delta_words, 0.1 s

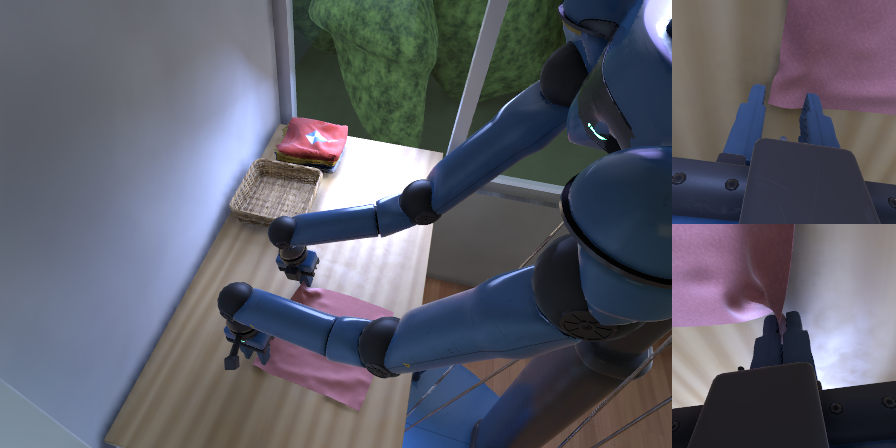R -50 1011 687, 20 98 8, -94 17 30, 6. L -155 999 468, 8 100 -3, 92 -9 -38, 32. Base. Camera 1036, 2 75 66, 100 -3 0

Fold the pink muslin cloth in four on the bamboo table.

R close 6 L down 7 B500500500
